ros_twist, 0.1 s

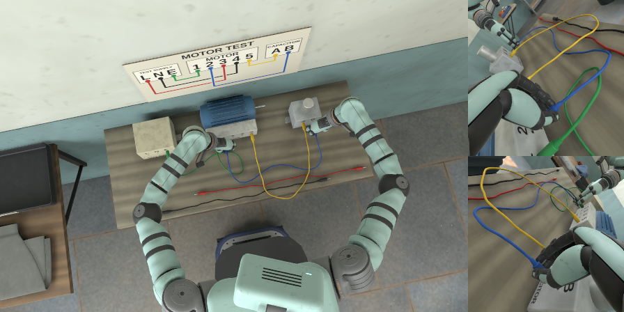R 523 -306 67, 4 0 -100, -4 100 0, 6, tips 12 29 104, 18 48 105, 3 47 105. L 522 36 67, -1 1 -100, 2 100 1, 6, tips 13 -31 104, 17 -49 106, 4 -49 105. Base. Camera 196 33 1485, 21 -1 -98, -20 -98 -3

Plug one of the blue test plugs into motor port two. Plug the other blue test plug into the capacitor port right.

right_twist: {linear: {x: 0.003, y: 0.003, z: 0.002}, angular: {x: 0.00, y: 0.00, z: 0.00}}
right_gripper: {position: 0.000}
right_thumb: {thumb_x: 0.000, thumb_y: 0.000, thumb_z: 0.000}
right_index: {index_x: 0.000, index_y: 0.000, index_z: 0.000}
right_middle: {middle_x: 0.000, middle_y: 0.000, middle_z: 0.000}
left_twist: {linear: {x: 0.003, y: 0.002, z: -0.003}, angular: {x: 0.00, y: 0.00, z: 0.00}}
left_gripper: {position: 0.000}
left_thumb: {thumb_x: 0.000, thumb_y: 0.000, thumb_z: 0.000}
left_index: {index_x: 0.000, index_y: 0.000, index_z: 0.000}
left_middle: {middle_x: 0.000, middle_y: 0.000, middle_z: 0.000}
cmd_vel: {linear: {x: 0.000, y: 0.000}, angular: {z: 0.00}}
